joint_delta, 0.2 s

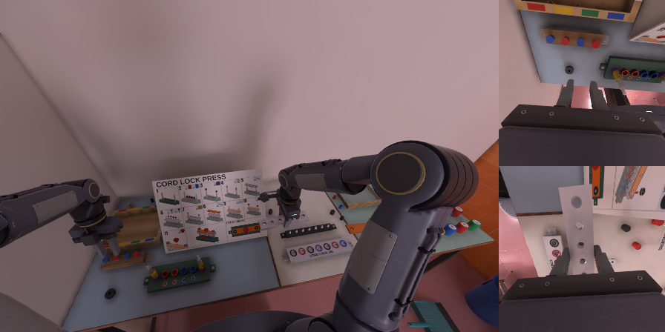R joints -7 24 -5 109 -24 50 -75, 428 -220 132, 0 0 -100, 100 4 0, 42. L joints 21 24 5 94 -26 74 -4, 396 376 160, -26 0 -97, 0 -100 0, 28. Torso joints 494. Base. Camera 57 -15 736, 76 -14 -64, -18 -98 0

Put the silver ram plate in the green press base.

R426493518534500507593490 L500500500500500499500500
